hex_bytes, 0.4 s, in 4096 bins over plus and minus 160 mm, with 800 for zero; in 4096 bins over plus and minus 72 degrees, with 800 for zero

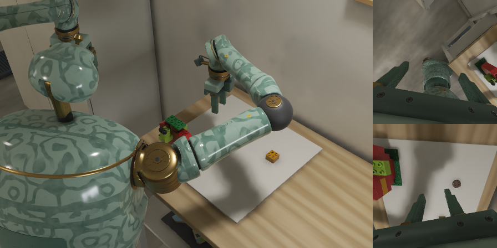R 67 917 1093, 0 100 0, 51 1 86, 43. L -374 786 1132, 0 100 0, 97 0 -25, 110. Base. Camera 1822, -3 67 74, 100 4 0

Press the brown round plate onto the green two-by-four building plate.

67AAEFB2D8007FF7429CD800800800800800800000800800800
